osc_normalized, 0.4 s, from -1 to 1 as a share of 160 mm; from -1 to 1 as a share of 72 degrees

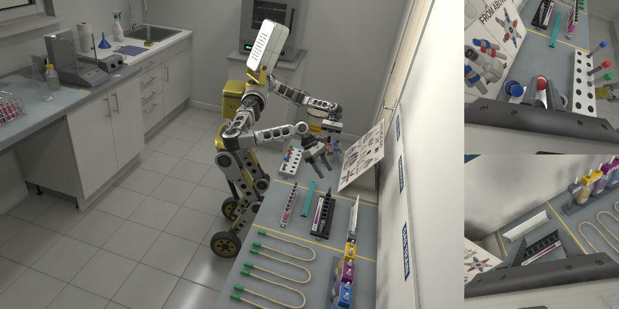R 419 -546 1050, 61 -35 -71, -50 -87 0, 64. L 479 -40 907, -10 -75 -65, -99 9 4, 19. Base. Camera 210 -1793 1886, -12 83 -55, 98 18 6

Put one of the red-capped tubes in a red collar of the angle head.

[0.000, 0.000, 0.000, 0.000, 0.000, 0.000, -0.17, 0.001, 0.000, -0.006, 0.000, 0.000, 0.000, 0.38, 0.000, 0.000, 0.000]
